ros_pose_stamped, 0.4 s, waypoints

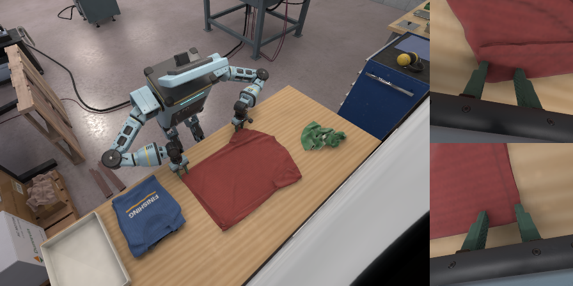R 377 -259 18, 31 0 -95, 0 -100 0, 40. L 322 253 19, 2 0 -100, 2 -100 0, 40. Base. Camera 1033 -492 1207, -49 36 -80, 62 78 -3
right_pose: {position: {x: 0.3770, y: -0.2590, z: 0.0181}, orientation: {x: -0.988, y: -0.002, z: -0.156, w: 0.000}}
right_gripper: {position: 0.0402}
left_pose: {position: {x: 0.3219, y: 0.2534, z: 0.0194}, orientation: {x: -1.000, y: -0.008, z: -0.008, w: 0.001}}
left_gripper: {position: 0.0397}
base: {forward: 0.0000, left: 0.0000, turn_left: 0.000}

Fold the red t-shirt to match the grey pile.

right_pose: {position: {x: 0.3783, y: -0.2595, z: 0.0138}, orientation: {x: -0.988, y: -0.006, z: -0.156, w: 0.001}}
left_pose: {position: {x: 0.3219, y: 0.2532, z: 0.0150}, orientation: {x: -1.000, y: -0.008, z: -0.009, w: 0.001}}
base: {forward: 0.0001, left: 0.0000, turn_left: 0.000}
